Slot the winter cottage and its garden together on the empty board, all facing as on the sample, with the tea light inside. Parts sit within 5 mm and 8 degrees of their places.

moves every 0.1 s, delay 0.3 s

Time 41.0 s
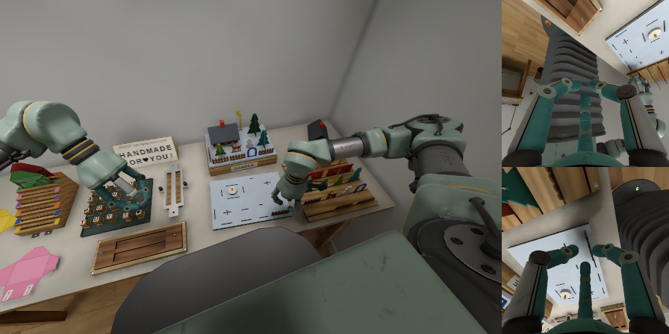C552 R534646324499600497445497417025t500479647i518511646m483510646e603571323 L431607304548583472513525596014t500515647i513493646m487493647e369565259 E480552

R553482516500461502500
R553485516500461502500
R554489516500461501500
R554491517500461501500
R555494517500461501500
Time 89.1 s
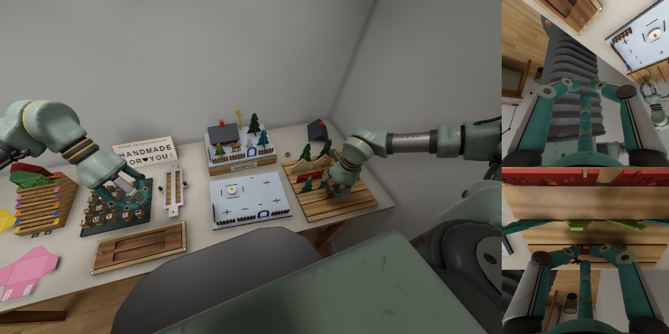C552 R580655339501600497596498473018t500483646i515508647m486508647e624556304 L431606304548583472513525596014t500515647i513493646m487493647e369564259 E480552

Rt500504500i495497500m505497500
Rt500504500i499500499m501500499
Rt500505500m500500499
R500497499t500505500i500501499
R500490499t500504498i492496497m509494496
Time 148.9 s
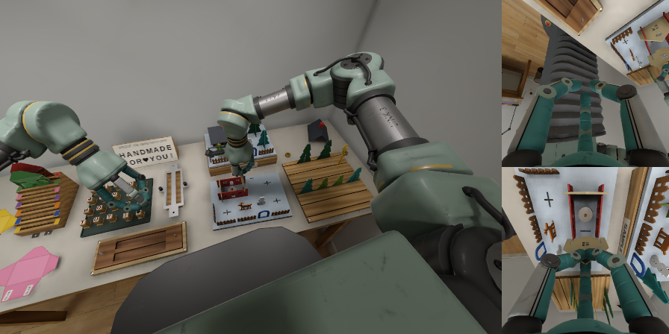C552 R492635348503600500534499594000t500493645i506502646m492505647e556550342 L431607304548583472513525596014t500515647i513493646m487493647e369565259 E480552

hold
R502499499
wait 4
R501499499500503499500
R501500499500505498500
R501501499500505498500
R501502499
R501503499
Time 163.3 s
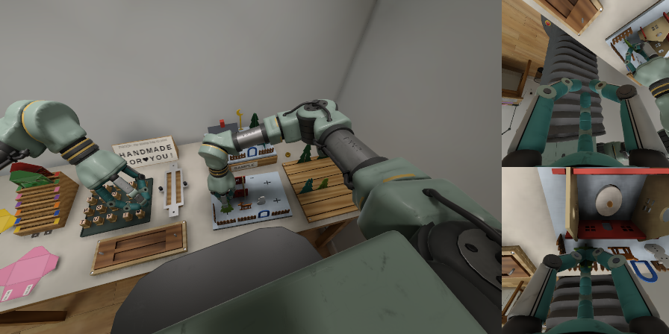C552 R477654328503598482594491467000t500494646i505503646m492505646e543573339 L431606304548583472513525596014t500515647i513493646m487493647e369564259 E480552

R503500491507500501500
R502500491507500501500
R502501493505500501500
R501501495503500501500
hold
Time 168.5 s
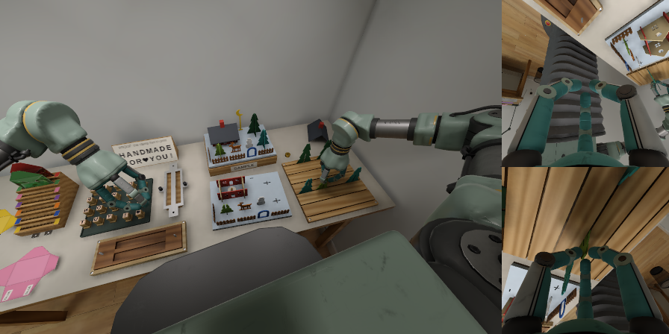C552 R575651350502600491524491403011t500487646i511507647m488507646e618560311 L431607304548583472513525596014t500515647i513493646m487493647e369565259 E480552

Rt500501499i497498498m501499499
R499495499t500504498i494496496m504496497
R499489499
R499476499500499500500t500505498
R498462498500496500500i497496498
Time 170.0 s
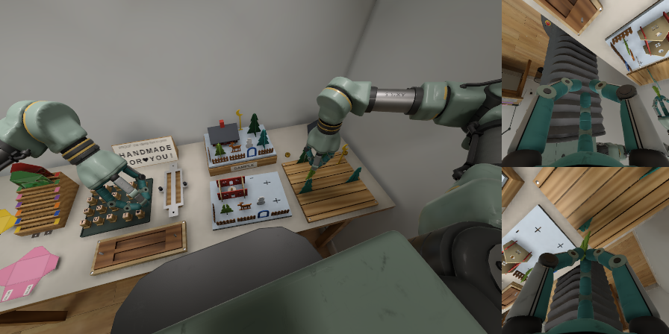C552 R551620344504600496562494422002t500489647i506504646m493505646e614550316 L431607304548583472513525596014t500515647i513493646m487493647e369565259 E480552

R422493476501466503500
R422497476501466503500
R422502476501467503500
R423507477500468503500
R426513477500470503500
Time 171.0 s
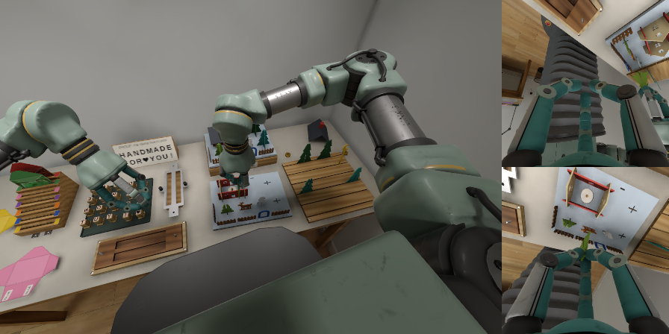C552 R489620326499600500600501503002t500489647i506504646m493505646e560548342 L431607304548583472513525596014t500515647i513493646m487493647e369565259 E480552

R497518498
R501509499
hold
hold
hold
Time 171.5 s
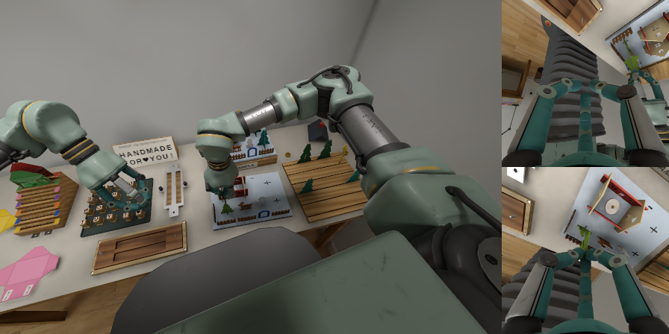C552 R480630324498600500598502518002t500489647i506504646m493505646e547556342 L432607304548583472513525596014t500515647i513493646m487493647e369565259 E480552

hold
R502500499501501500500
R503501500i496496497m503496498
R503503499501501500500
R503505499
R502506499
R501506499
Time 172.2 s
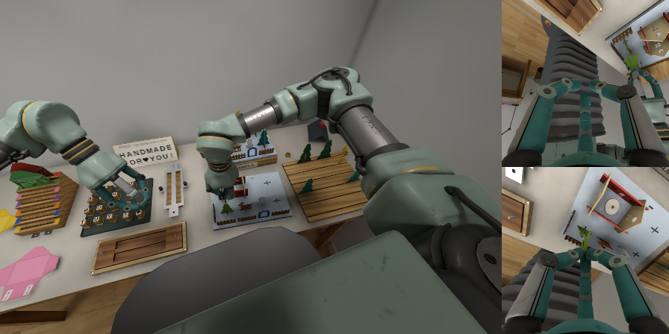C552 R480632324498600500599502517002t500489647i506504646m492505646e547556342 L431607304548583472513525596014t500515647i513493646m487493647e369565259 E480552

R501506500
R501506500
R501506500
R501505500
hold
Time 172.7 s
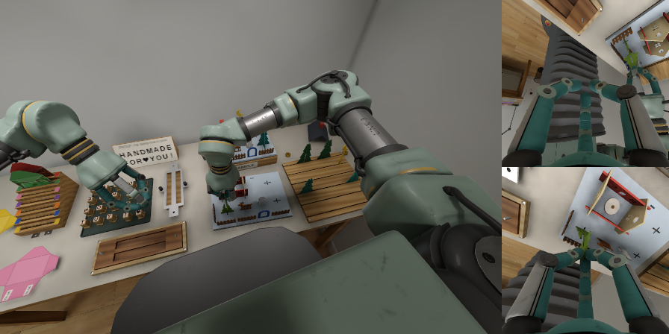C552 R480634324498600501599502517002t500489647i506504646m492504646e547558342 L431607304548583472513525596014t500515647i513493646m487493647e369565259 E480552

hold
hold
R501503499499499500500
R500508499498498501500
R499514499
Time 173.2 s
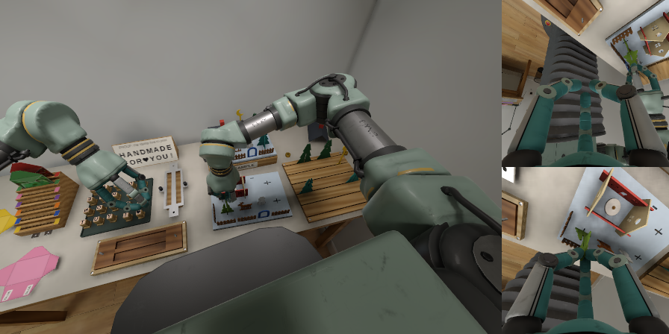C552 R480636324498600501599502517002t500489647i506504646m492504646e547560342 L431607304548583472513525596014t500515647i513493646m487493647e369565259 E480552

R498516499
R498517499
R499517499
R500516499
R501513499500500500500
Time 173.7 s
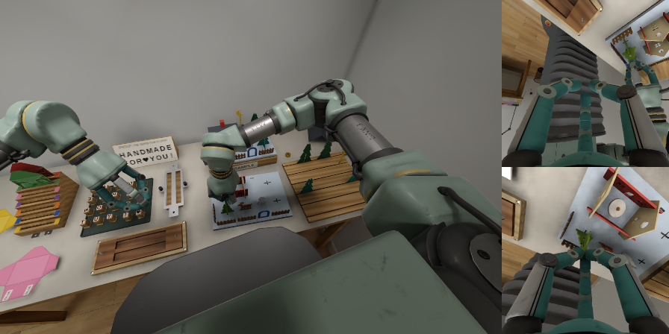C552 R480641324497600499598503518002t500489647i506504646m492504646e547562342 L431607304548583472513525596014t500515647i513493646m487493647e369565259 E480552

R501509499
R501506499t500503499i497497498m502498499
Rt500501499i499499499m501499499
Rt500499500i501500500m499500500
Rt500498500i502501500m498501500
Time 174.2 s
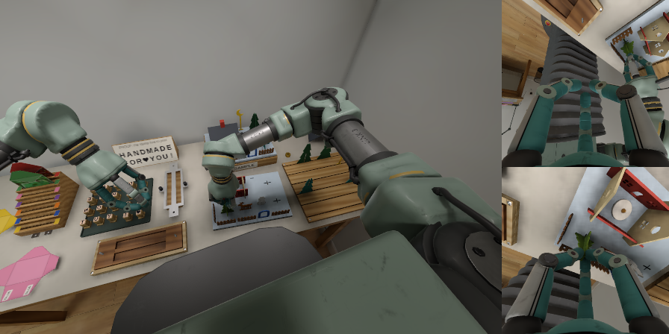C552 R479647324497600499598503518002t500489647i506504646m492504646e546567341 L431607304548583472513525596014t500515647i513493646m487493647e369565259 E480552

R501499499t500497500i503502500m497502500
Rt500496500i504502500m496502500
Rt500493499i509505500m492505500
Rt500494500
Ri507503501m495503501
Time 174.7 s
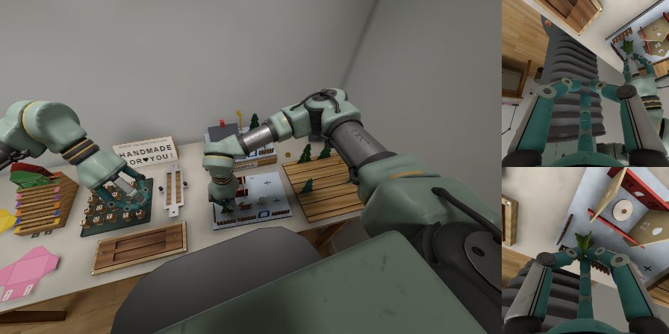C552 R479648324497600499598503518008t500486647i508506646m490506646e546568341 L431607304548583472513525596014t500515647i513493646m487493647e369565259 E480552

Rt500499500
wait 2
R504498499
R506497499
R507497500
hold
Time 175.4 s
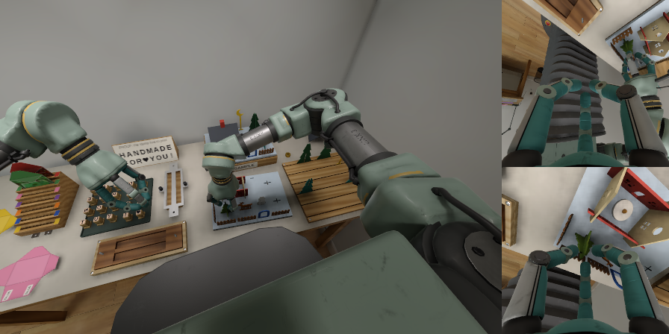C552 R479648324497600499598503518024t500480646i517510647m483510647e546568341 L431607304548583472513525596014t500515647i513493646m487493647e369565259 E480552

R505498500
R505499499
R505499500
R505499500
R505499500
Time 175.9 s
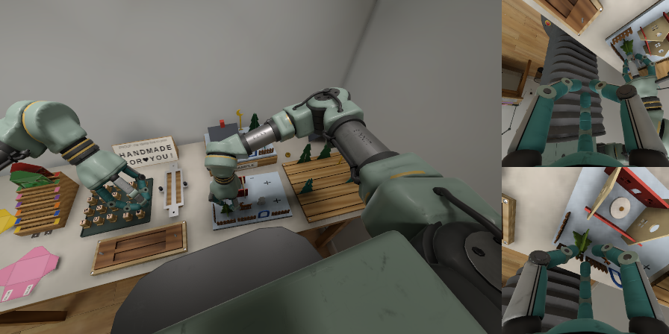C552 R481647324497600499598503518025t500480646i518510647m483510647e548567341 L431607304548583472513525596014t500515647i513493646m487493647e369565259 E480552

hold
R503499500
hold
hold
R501498499
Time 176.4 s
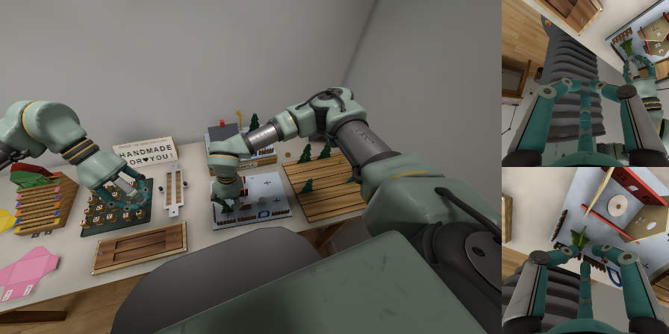C552 R483647324497600499598503518025t500480646i518510647m483510647e549567341 L431607304548583472513525596014t500515647i513493646m487493647e369565259 E480552

hold
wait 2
R502492499
R503484500
R509476502500502499500
R519474505500504499500
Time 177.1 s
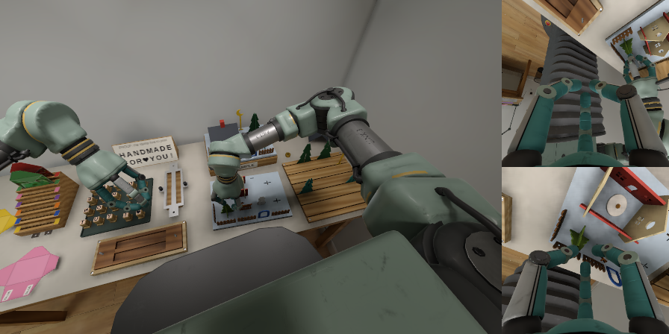C552 R483647324497600499598503518025t500480646i518510647m483510647e550567341 L431607304548583472513525596014t500515647i513493646m487493647e369565259 E480552

R535475510499506499500
R550477515499508499500
R561480519498510498500
R568484521498512498500
R571488522498513497500
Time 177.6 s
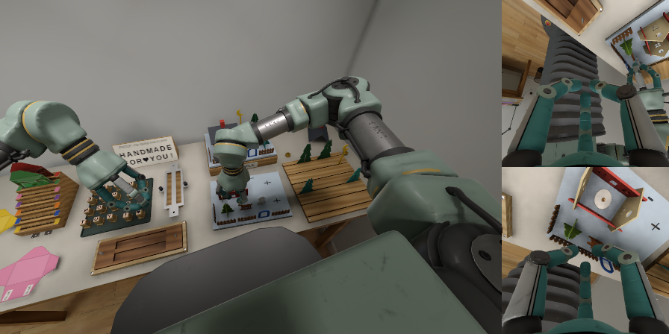C552 R490638327498600498599502514025t500480646i518510647m483510647e555561342 L432607304548583472513525596014t500515647i513493646m487493647e369565259 E480552

R572492522498514497500
R572494523498514497500
R572496523498514498500
R572498523498513498500
R570500522498513498500
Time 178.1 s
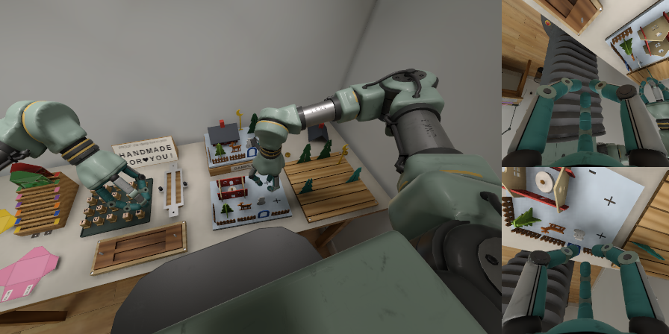C552 R514633335500600496600500498025t500480646i518510647m483510647e582555336 L431607304548583472513525596014t500515647i513493646m487493647e369565259 E480552

R565503520498511498500e540494473
R558505518498510498500
R546508514499507498500
R533509510500505499500
R519512505
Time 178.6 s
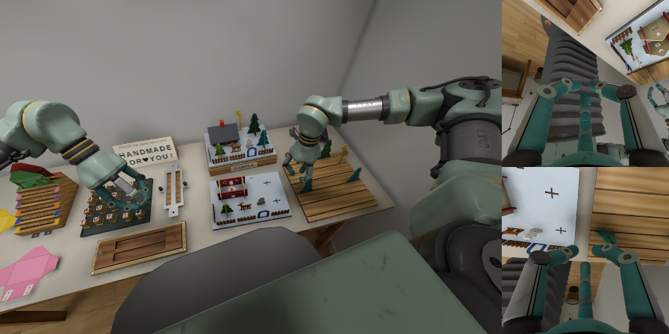C552 R546633345502600492598497478025t500480646i518510647m483510647e605553324 L431606304548583472513525596014t500515647i513493646m487493647e369565259 E480552

R509513502
R502509500
hold
hold
hold
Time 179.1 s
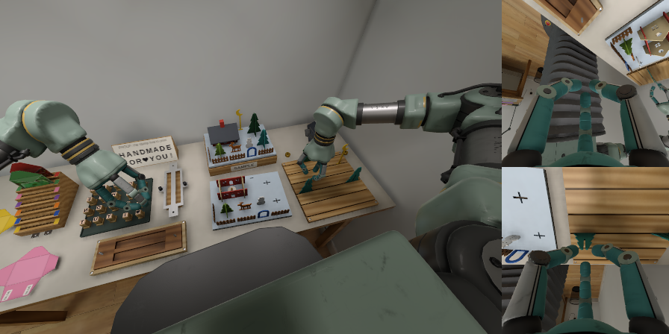C552 R557638348502600492596496473025t500480646i518510647m483510647e612553318 L431606304548583472513525596014t500515647i513493646m487493647e369564259 E480552

hold
hold
R499499498
R498499498
hold
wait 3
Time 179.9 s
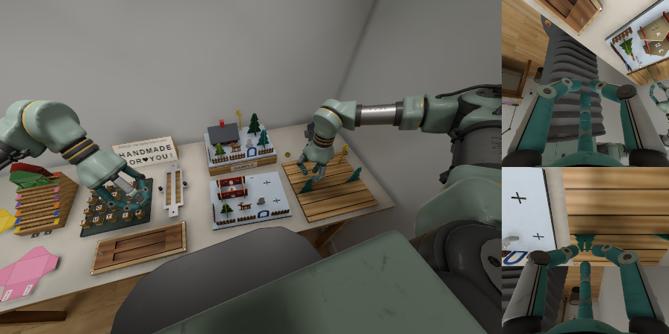C552 R557639348502600492596496473025t500480646i518510647m483510647e611554318 L431606304548583472513525596014t500515647i513493646m487493647e369564259 E480552

R500503498499500500500
R500509498
R500518497
R500525496t500504500i496498500m504498500
R500527496t500505500i495498500m505497500
R500525496i495497500m505497500
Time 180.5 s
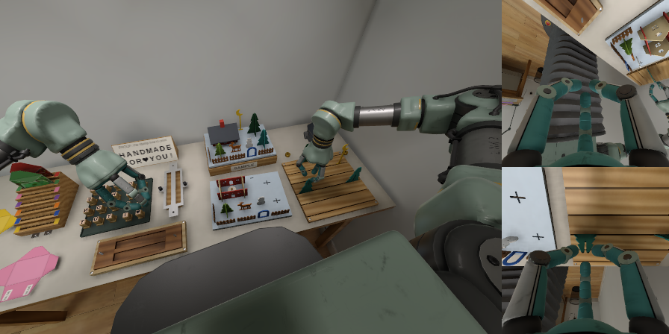C552 R556640348502600491596495473025t500480646i518510647m483510647e611554319 L431606304548583472513525596014t500515647i513493646m487493647e369564259 E480552

R500518497t500505500i495497500m505497500
R500513497t500505500i495497500m505497500
Rt500505500i495497499m505497499
Rt500505500i495497499m505497499
Rt500505500i499500499m501499499
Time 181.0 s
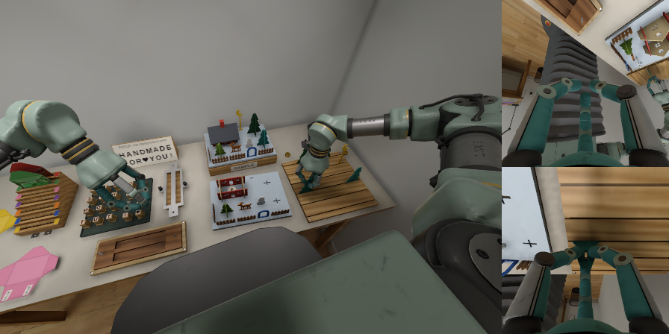C552 R556651347502600491596495473011t500486646i512507647m488507647e609559320 L431606304548583472513525596014t500515647i513493646m487493647e369564259 E480552

Rt500505500
Ri499500499m502499499
R500498499t500508495i488494494m513492493
R500493499t500516489i478488485m524486483
R500486499t500522484i473485478m530482475
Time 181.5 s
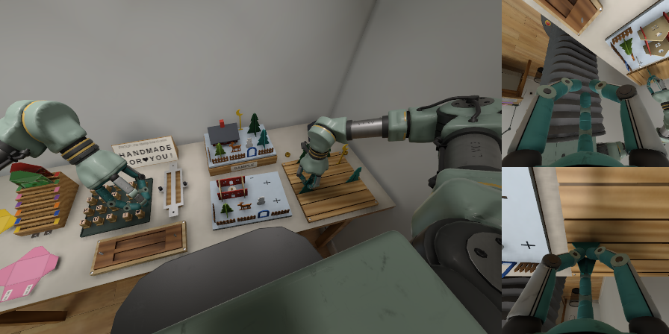C552 R556652347502600491596495473004t500492647i509505646m490506647e609560320 L431606304548583472513525596014t500515647i513493646m487493647e369564259 E480552

R496479498500501500500i475487480
R490475496t500520487i475486480m528483477
R476476492498502499500t500520486
R463479489498502499500
R448486485496503499500
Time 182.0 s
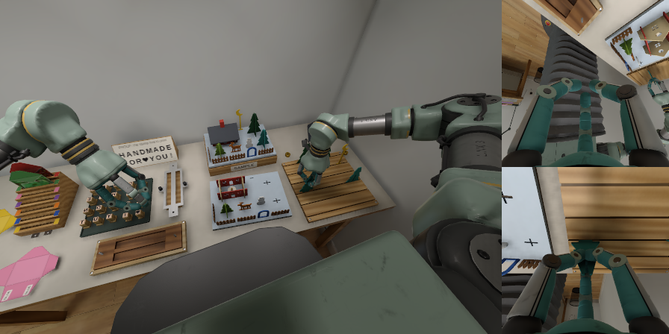C552 R556649347502600491596495473000t500494646i506502645m492505646e609559320 L431606304548583472513525596014t500515647i513493646m487493647e369564259 E480552

R441492483496504499500
R442499483496504499500
R449505485497503499500
R464511488498502500500
R477514492e475509511
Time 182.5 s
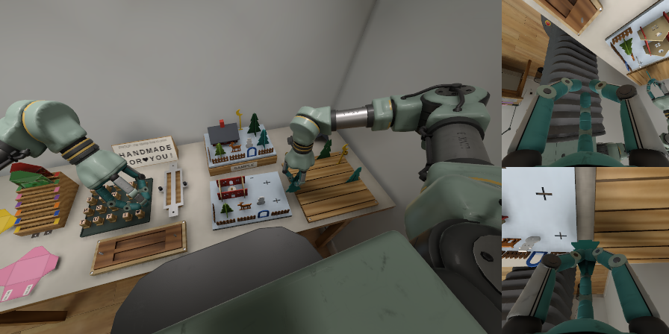C552 R539642342503599486595493469000t500493646i506502645m492505646e601557326 L431606304548583472513525596014t500515647i513493646m487493647e369564259 E480552

R489515496e484509506
R496513498
R499509499
hold
R500501499
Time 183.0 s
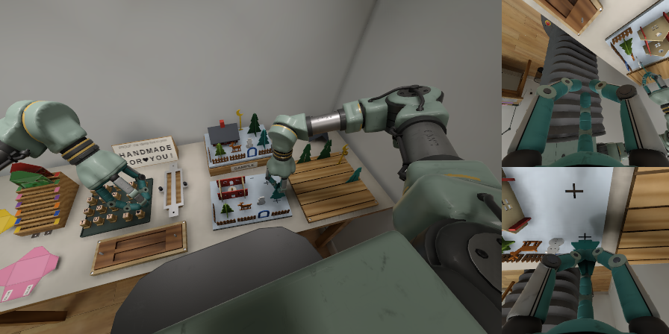C552 R526647339503599484594492467000t500493646i506502645m492505646e588562333 L431607304548583472513525596014t500515647i513493646m487493647e369565259 E480552

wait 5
R501499499
hold
hold
R500500499500501499500
R500502498499502497500
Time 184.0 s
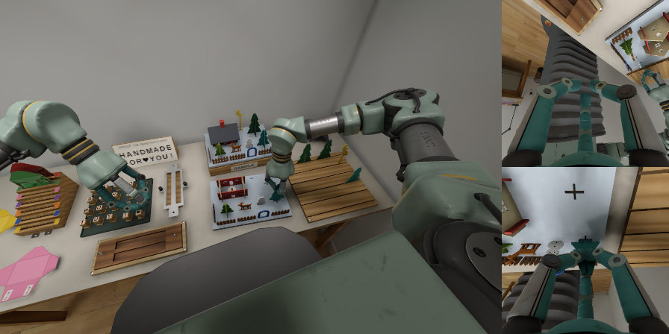C552 R526649339503599484594492467000t500493646i506502645m492505646e588563333 L431607304548583472513525596014t500515647i513493646m487493647e369565259 E480552

R499504498499503496500
R499504498
R499503499
R499501502
R499500504
R499500506
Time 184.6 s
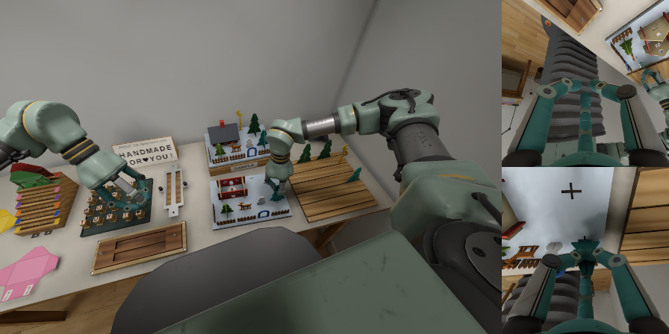C552 R526651338506598483593489465000t500493646i506502645m492505646e586564334 L431607304548583472513525596014t500515647i513493646m487493647e369565259 E480552

R499500506
R499500505501500500500
R500500503502500500500
R501499499503500501500
R501499495504500501500
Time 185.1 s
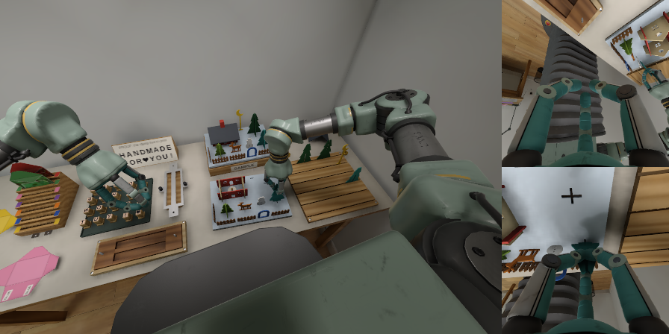C552 R526652340506598483593488464000t500493646i506502645m492505646e585564334 L431607304548583472513525596014t500515647i513493646m487493647e369565259 E480552

R502498493505500501500
R502499491505500501500
R502499491506500501500
R502499491506500501500
R502499491506500501500
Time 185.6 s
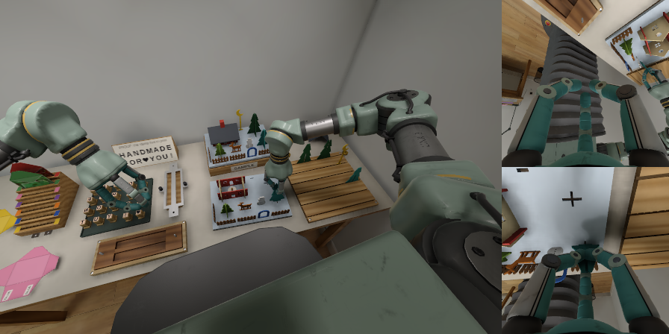C552 R526652340505599486593490464000t500493646i506502645m492505646e586564334 L431607304548583472513525596014t500515647i513493646m487493647e369565259 E480552

R502500492505500501500
R501501493504500501500
R501502494
R500501496
hold
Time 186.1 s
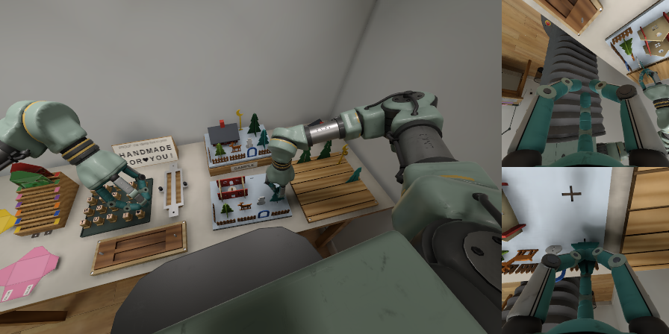C552 R526652337504600494593494463000t500493646i506502645m492505646e588565333 L431607304548583472513525596014t500515647i513493647m487493647e369565259 E480552

R500499499
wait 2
R500500499t500511494i486493491m515491491
Rt500499500i499500500m501500500
Rt500499500i501501500m499501500
Rt500498500i502501500m498501500
Rt500497499i503502499m498501499
